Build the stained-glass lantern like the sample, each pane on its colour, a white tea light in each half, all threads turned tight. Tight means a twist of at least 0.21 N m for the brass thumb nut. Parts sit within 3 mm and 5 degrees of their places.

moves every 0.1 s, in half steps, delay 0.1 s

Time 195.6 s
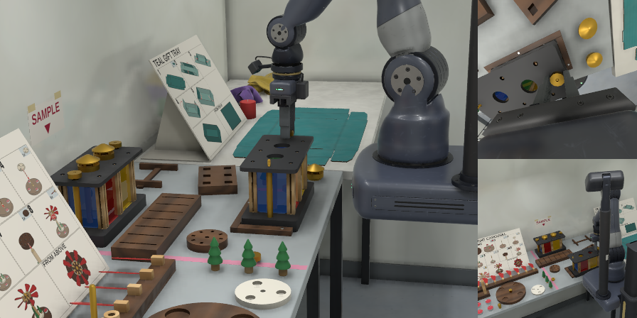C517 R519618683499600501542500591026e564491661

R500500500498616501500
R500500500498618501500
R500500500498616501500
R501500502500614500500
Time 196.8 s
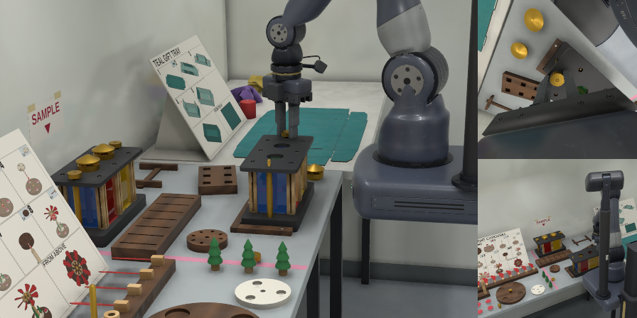C517 R519618683499600500565501424026e563491661

hold
R500500500500502500514
hold
hold
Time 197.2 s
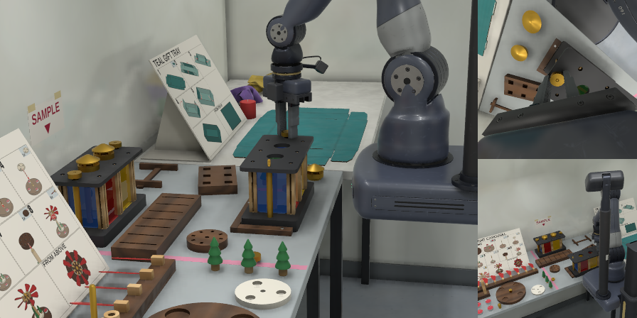C517 R519618683499600500563500422027e563491661

hold
hold
hold
R501484502
R500472500
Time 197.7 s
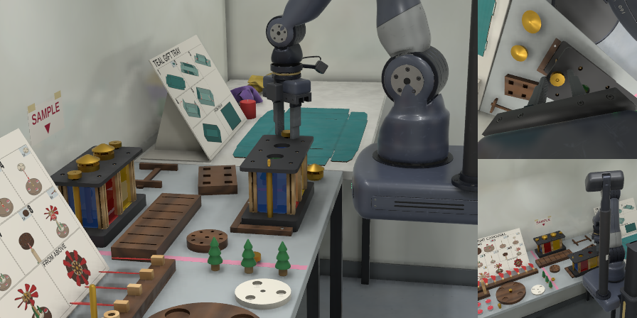C517 R519618683499600500562500422040e563491661

R499470492500496500500
R496476478500490500500
R489480449500476500500
R484486418500462500500
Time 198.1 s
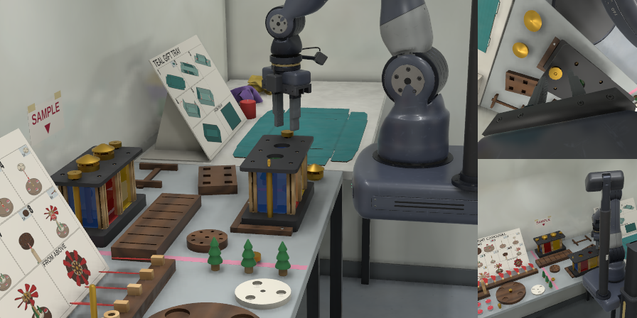C517 R519613681499600500565501424040e569489658

R479492393500452500500
R476498379500446500503
R473502371498442501500
R474508375497442499500
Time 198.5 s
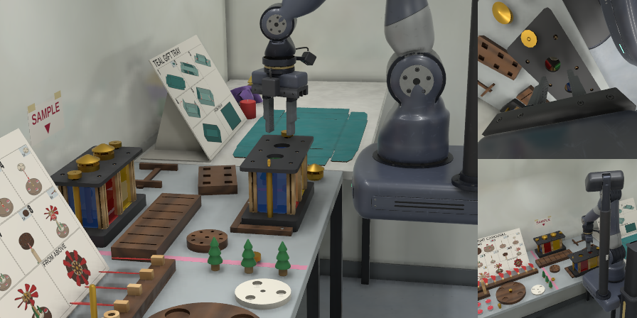C517 R514611659499600501587501450044e570489653

R473516371497440499500
R473522371497442499500
R475528377498444501500
R475536377498444501500
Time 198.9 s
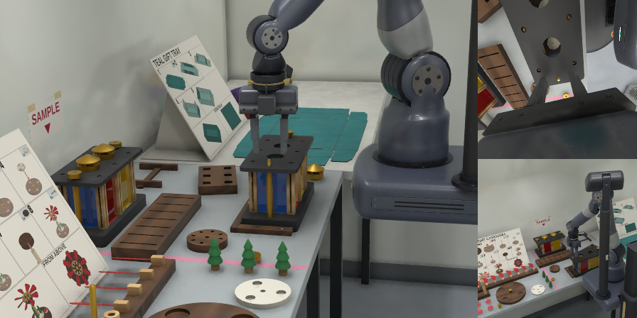C517 R508614631500600501600500491043e561491645

R474548380497444499500
R475558388497448499500
R477576400498454501500
R483588416498462501500
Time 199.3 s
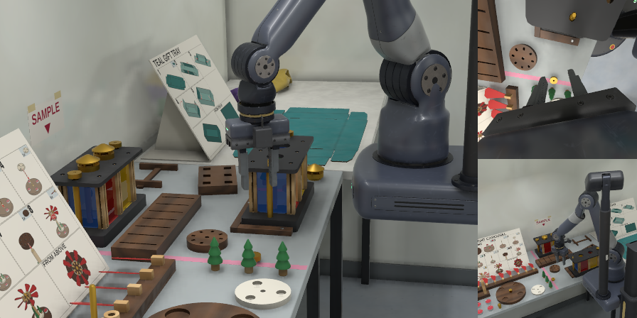C517 R502623606500600501595499531043e547498631

R488588447498474501500
R494576472498486501500
R498552490
R499526498
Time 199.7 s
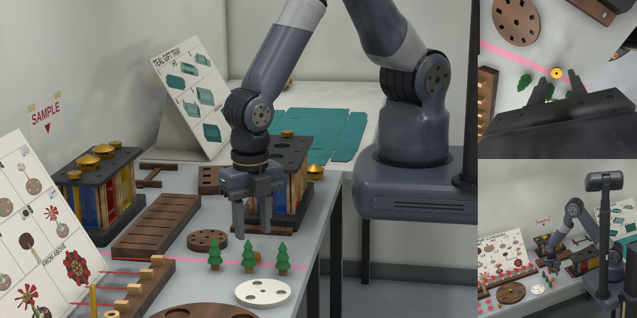C517 R499641593500600501587499550043e534510617

hold
hold
hold
R503502501500510500500
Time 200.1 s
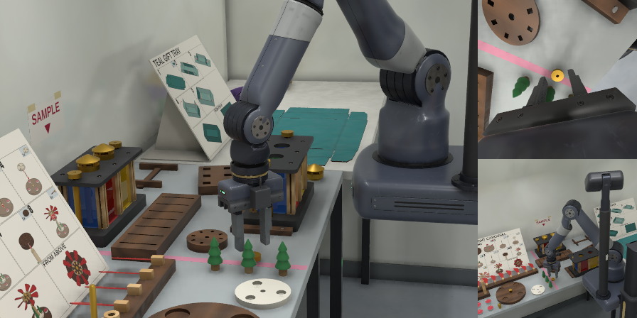C517 R499645592500600500586500550043e532512616

R502504499500520500500
R502506499500526500500
R502506499500530500500
R502504499500532500500
